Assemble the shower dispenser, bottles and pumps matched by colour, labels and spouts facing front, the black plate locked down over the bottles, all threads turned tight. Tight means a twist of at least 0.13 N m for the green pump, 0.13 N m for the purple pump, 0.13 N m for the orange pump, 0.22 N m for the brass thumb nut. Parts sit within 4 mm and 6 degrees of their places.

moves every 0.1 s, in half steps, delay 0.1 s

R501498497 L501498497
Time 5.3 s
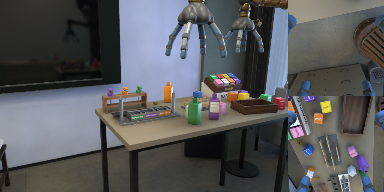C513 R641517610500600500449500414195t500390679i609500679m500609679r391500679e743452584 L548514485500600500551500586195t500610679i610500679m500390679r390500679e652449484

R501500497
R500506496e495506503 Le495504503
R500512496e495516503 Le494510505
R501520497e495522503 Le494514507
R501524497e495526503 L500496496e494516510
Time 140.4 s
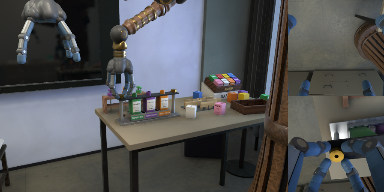C513 R471566534500600500593500464038t500472678i528500679m500529679r471500679e547442582 L420514450500600500534500594195t500610679i610500679m500390679r390500679e520456480

R501498497500420500500
R501496497500438500500t500503500i496500500m500496500r505500500
R501498497500460500500t500504500i495500500m500495500r506500500
R503498496500480500500t500504500i495500500m500495500r506500499
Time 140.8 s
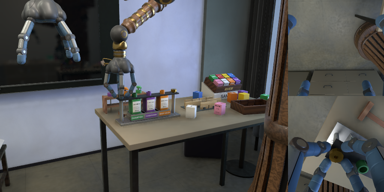C513 R471566534500600500597500524037t500472678i528500679m500529679r472500679e542436581 L420514450500600500534500594195t500610679i610500679m500390679r390500679e520456480

Rt500504500i495500500m500495500r506500499
Rt500504501i499500500m500499500r501500500
Rt500502500i500500499
Rt500504498i492500496m500491496r508501496
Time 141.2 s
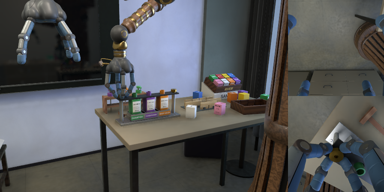C513 R471566534500600500595501533028t500477679i524500680m500525680r476499680e542435581 L420513450500600500534500594195t500610679i610500679m500390679r390500679e520456480

R502500499500502500500t500509494i483500491m500483491r517501491
R502498499500510500500t500514491i476500487m500476486r524500486
R501498497502522499500m500477487
R501496497502542499500t500513493i478501488m500478488e502512495
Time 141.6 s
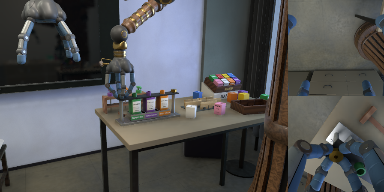C513 R471566534500600500596500527025t500478678i522499678m500523678r478500679e542436581 L420514450500600500534500594195t500610679i610500679m500390679r390500679e520456480

R501496497500564500500
R501496497500584500500i478502488
R501496497500596500500e519532498
R501498497501598502500
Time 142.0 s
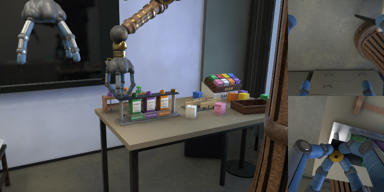C513 R471566534500600500597500475025t500478678i523499678m501523678r478500678e546441582 L420514450500600500534500594195t500610679i610500679m500390679r390500679e520456480

R501496497501598502500
R501496497500600500500e521536492
R501498497500600500500
R501496497500600500500i478503488m498479488r522499488
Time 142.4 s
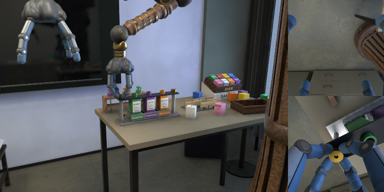C513 R471566534500600500561500421025t500478678i523499678m501523678r478500678e551447581 L420513450500600500534500594195t500610679i610500679m500390679r390500679e520456480

R501496497500602500500e524542484
R501498497500604500500
R501498497500604500500
R500496496500604500500e521544479
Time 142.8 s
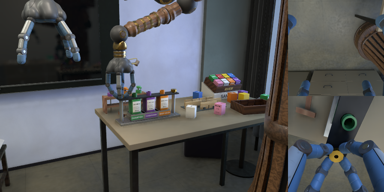C513 R471566534500600500488500401025t500478678i523499678m501523678r479500678e557457578 L420513450500600500534500594195t500610679i610500679m500390679r390500679e520456480

R500498496501604502500
R500498496501604502500
R500496496500606500500e520546466
R500496496500608500500
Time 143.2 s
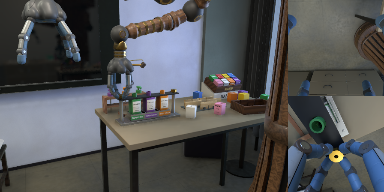C513 R471566534500600500421499439025t500478678i523499678m501523678r479500679e564467573 L420513450500600500534500594195t500610679i610500679m500390679r390500679e520456480

R500498496500610500500e519546460
R500496496500610500500
R498496496503608501500
R498498496503608501500e515542451
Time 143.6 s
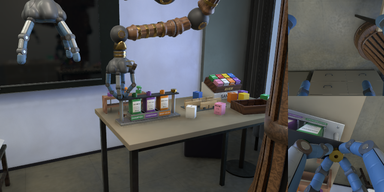C513 R471566534500600499402500518025t500478678i522499678m500522678r478499679e569478565 L420513450500600500534500594195t500610679i610500679m500390679r390500679e520456480

R499496498501610502500
R499496498501610502500e511538448
R499498498501610502500
R499498498501608502500e505530449
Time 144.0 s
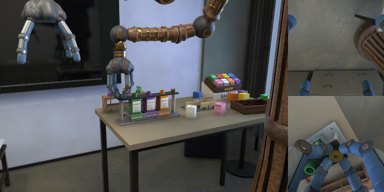C513 R471566534500600499447501585025t500478678i522499678m500522678r478499679e573488554 L420513450500600500534500594195t500610679i610500679m500390679r390500679e520456480

R499496498502608499500t500514492i479504488m499480489r522499487
R499496498502610499500e498524453
R499496498501610502500
R501496497503600501500t500508496i487502494m499488494r514500493e499516461
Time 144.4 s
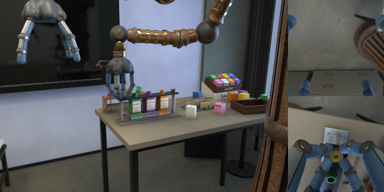C513 R471566534501600499527501596025t500478678i522500678m500522678r478499679e575494542 L420514450500600500534500594195t500610679i610500679m500390679r390500679e520456480

R501496497503582501500t500501499i498500499m500498499r503500499
R501496497503556501500t500499500i501500500m501500500r499500500
R501496497501522502500t500498500i502500500m501501500
R501496497500490500500i502500499m500501499r499500499
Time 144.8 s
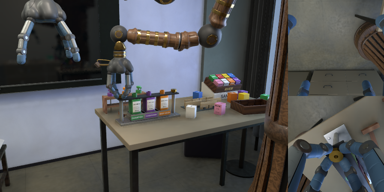C513 R471566534500600500578500563028t500477678i524500679m500524679r476499680e576498534 L420514450500600500534500594195t500610679i610500679m500390679r390500679e520456480

R501498497500460500500t500498500i502500500m500502499r498500499e491488524
R501498497500436500500t500497500i503500500m500503499r497500499
R502498499500414500500t500498500e493482541
R503498496500402500500i502500500r498500500
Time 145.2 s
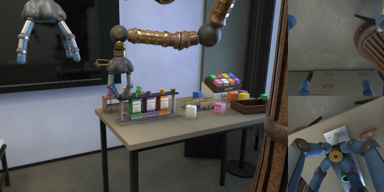C513 R471566534500600500553500585034t500474678i526500679m500527678r474499679e575496539 L420514450500600500534500594195t500610679i610500679m500390679r390500679e520456480

R502498499500398500500t500499500r498500500e489474552
R502498499500396500500i501500500
R502498499500396500500t500498500i501500500r499501500e484464556
R501498497500398500500m500501500
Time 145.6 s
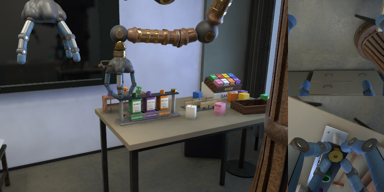C513 R471566534500600500487500599036t500473678i528500679m500528678r472499678e575492547 L420514450500600500534500594195t500610679i610500679m500390679r390500679e520456480

R501498497500398500500e479460554
R501498497499398498500m500501500
R502496499499398498500m500500501e475454551
R501496497500398500500
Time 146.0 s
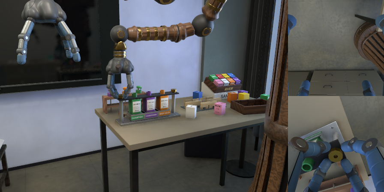C513 R471566534500600501421499561038t500471678i528500679m500529678r471500679e572484559 L420514450500600500534500594195t500610679i610500679m500390679r390500679e520456480

R502496499500398500500
R501498497499398498500t500500501e469450541
R501498497499398498500
R501498497499398498500
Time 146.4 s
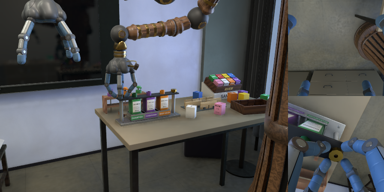C513 R471566534499600501401500488038t500471678i528500679m500529679r471500679e567474568 L420514450500600500534500594195t500610679i610500679m500390679r390500679e520456480

R501498497500398500500e467450529
R501496497500398500500
R501496497500398500500
R500498496499398498500
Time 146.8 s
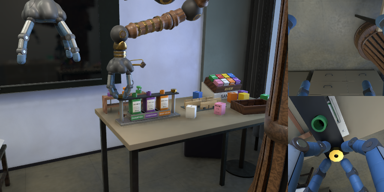C513 R471566534500600501438500421038t500471679i528500679m500529679r471500679e561463576 L420513450500600500534500594195t500610679i610500679m500390679r390500679e520456480

R501498497499398498500e464452517
R502498499500396500500
R501496497500396500500
R501496497500398500500
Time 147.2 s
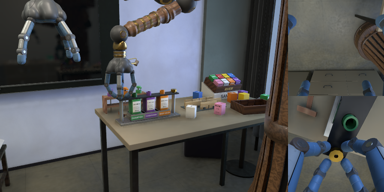C513 R471566534500600500512500401038t500471679i528500679m500529679r471500679e555453580 L420514450500600500534500594195t500610679i610500679m500390679r390500679e520456480

R501498497500398500500e467458505
R501498497500404500500
R501496497500418500500
R503498496500440500500t500505500i496500500m500495500r504500500
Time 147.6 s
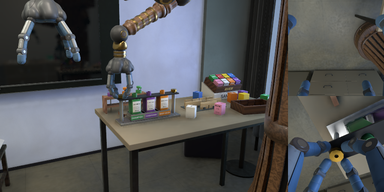C513 R471566534499600500577501437038t500471679i528500679m500529679r471500679e549444581 L420513450500600500534500594195t500610679i610500679m500390679r390500679e520456480

R502498499500464500500t500506500
R501498497500482500500t500506499i495500500m500494499r504500500
Rt500506499i495500500m500494499r505500500
Rt500501500i495500500m500499500
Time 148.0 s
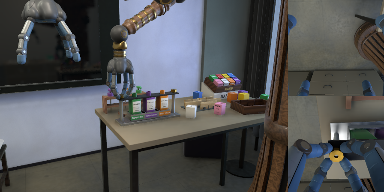C513 R471566534499600500593500464029t500477679i525500679m500525679r475500679e547441582 L420514450500600500534500594195t500610679i610500679m500390679r390500679e520456480

Ri500501500r502500500
Rt500505497i492500496m501491495r507500496
R501500497500504500500t500513493i483500490m501481490r516500491
R501498497500510500500t500519489i473500483m500471483r526500484
R501496497500524500500t500522487i469500480m500468480r529500481
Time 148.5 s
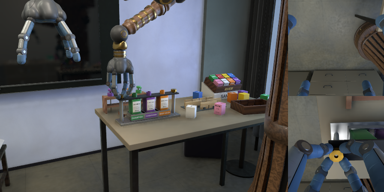C513 R471566534500600500593500463026t500478679i523500679m500523679r478500678e547442582 L420514450500600500534500594195t500610679i610500679m500390679r390500679e520456480

R501496497500546500500e505512496
R501496497500566500500i470501481r528499482
R501496497500582500500i470502481m498469481
R501496497500594500500r527498483
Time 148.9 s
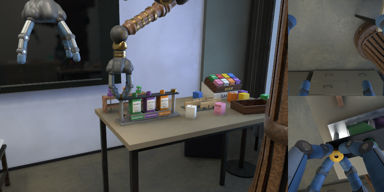C513 R471566534500600500576500436024t500479678i522499678m501522678r479501677e549445581 L420513450500600500534500594195t500610679i610500679m500390679r390500679e520456480

R501496497500596500500e519538489
R503498496500596500500
R500498496500598500500
R500498496500598500500e520540482
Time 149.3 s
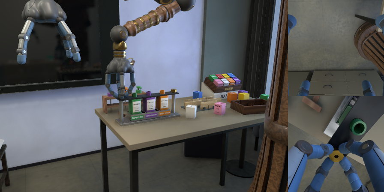C513 R471566534500600500515500401024t500479678i522499678m501522678r479501678e555453580 L420513450500600500534500594195t500610679i610500679m500390679r390500679e520456480

R500498496501596502500
R500498496500596500500
R500498496500596500500
R500498496500596500500e519542474
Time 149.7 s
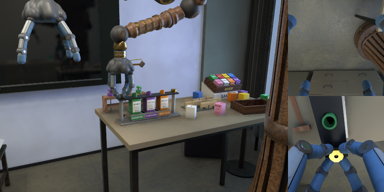C513 R471566534500600499437500422024t500479678i522499678m501522678r479501677e562465574 L420513450500600500534500594195t500610679i610500679m500390679r390500679e520456480

R500498496501598502500
R500498496501598502500
R498498496500596500500i470503481m497470481r527497483e514540465
R498498496500590500500
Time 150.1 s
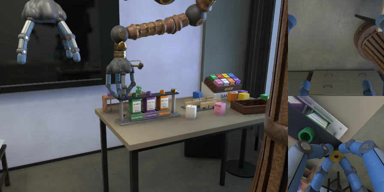C513 R471566534500600500403500476024t500479678i522499678m501522678r479501677e567473570 L420513450500600500534500594195t500610679i610500679m500390679r390500679e520456480

R498498496501578502500
R499498498501566502500e507526472
R499498498500562500500
R499498498500562500500
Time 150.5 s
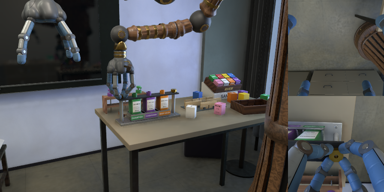C513 R471567534500600499407500536023t500479678i522499678m500522678r479500677e570480563 L420513450500600500534500594195t500610679i610500679m500390679r390500679e520456480

R498498496503562501500
R498498496503562501500i470505481r527496483e502520472
R498498496501562502500t501521487i470507481m494470480r527494483
R499498498501556502500
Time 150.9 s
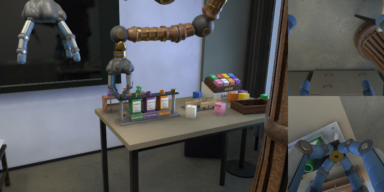C513 R471567534500600500433500574023t500479678i522496678m504522678r479503677e573486556 L420513450500600500534500594195t500610679i610500679m500390679r390500679e520456480

R499498498500542500500i471510482m490470481r526491484
R498498496500528500500
R501498497501488502500t501521487i470512481m487470481r525488484
hold
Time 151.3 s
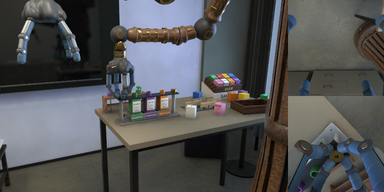C513 R471567534500600499459501591023t500479678i522495678m505522678r480505677e574489551 L420513450500600500534500594195t500610679i610500679m500390679r390500679e520456480

Rt501521488i470513481r526487484
Rt501521487
Rt501521487m488470480r526488483
R501498497502512499500t501521487i470513481r526487483
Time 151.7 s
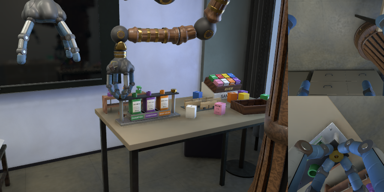C513 R471567534499600499450500586023t500479678i522497678m503522678r479503677e574489552 L420514450500600500534500594195t500610679i610500679m500390679r390500679e520456480

R501498497500528500500t501521487e492502493
R501498497500540500500t501521487i471514481m487470480
R502498499500544500500t501521487r526486483
R502498499500536500500t502521487i471515481m486470480r526485483
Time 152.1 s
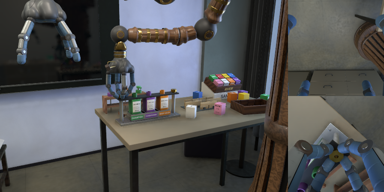C513 R471567534500600500468500595023t500479678i522497678m504522678r479503677e574490551 L420513450500600500534500594195t500610679i610500679m500390679r390500679e520456480

R501498497500520500500t502521487m485470480
Rt502521487m484470480r527484482
Rt502521487i471516481
Rt502521487i471517481m483470480r527483482
Rt502521487
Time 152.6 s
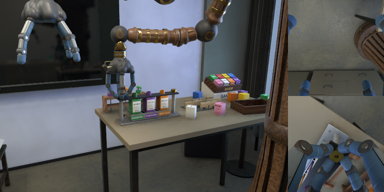C513 R471567534500600499478501597023t500479678i522497678m504522678r479503677e575491548 L420514450500600500534500594195t500610679i610500679m500390679r390500679e520456480

R502498499t502521487m482470480
R502500499t502521487i471518481r527482482
Rt502522487m482470480
Rt502522487m482470480
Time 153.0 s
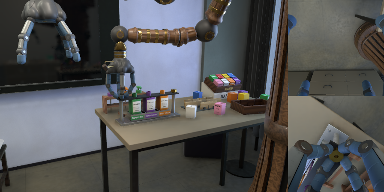C513 R471567534500600499477501597023t500479678i522497678m503522678r479502678e575491548 L420513450500600500534500594195t500610679i610500679m500390679r390500679e520456480

Rt502522487m482470480
Rt502522487m482470480
Rt502517490i476509485m490475484r523491486
R504498498502502499500t501506497i492504496m496492496r508496496
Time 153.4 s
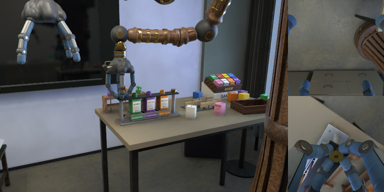C513 R471567534500600499477501597024t500479678i522498678m502522678r479502678e575491548 L420514450500600500534500594195t500610679i610500679m500390679r390500679e520456480

R504496498502496499500t500499500i501500500m501500500r499500500
R502492499t500499500m500501500
R502490499500504500500t500498500i501501500m499501500r498499500
R500486500500502500500t500498499i501501499m499502499r498500499
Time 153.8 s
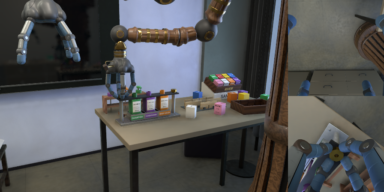C513 R471566534500600500475500597028t500476679i525497679m504524679r477502678e575491549 L420514450500600500534500594195t500610679i610500679m500390679r390500679e520456480

R501484497502496499500t500495499i504501499m498506499r494500500
R501490497t500493499i506502499m498507500r493499500
Rt500495500i505502500m498505501r494499501
Rt500498501i503501501m498503501
